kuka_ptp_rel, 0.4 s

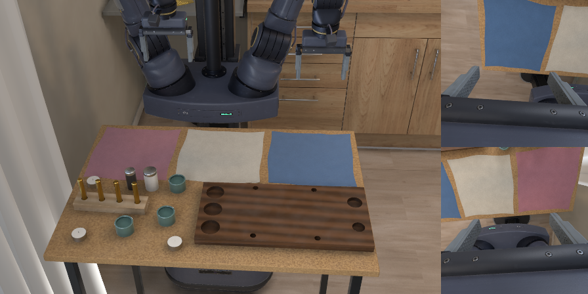R joints -30 14 8 87 -18 92 40, 371 -74 336, 0 0 -100, 0 -100 0, 110. L joints 3 -2 -3 97 -20 83 -4, 360 339 283, 0 0 -100, 0 -100 0, 110. Torso joints 570. Base. Camera 1653 206 1026, -79 -9 -61, -9 100 -3

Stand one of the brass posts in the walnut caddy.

R: PTP_REL {A1 -0.13, A2 -0.32, A3 0.07, A4 0.29, A5 0.02, A6 0.01, A7 0.18}
L: PTP_REL {A1 -0.02, A2 -0.39, A3 0.01, A4 0.28, A5 -0.01, A6 0.03, A7 -0.01}
SET_base({forward 27.6, left -8.4, turn_left -0.01})
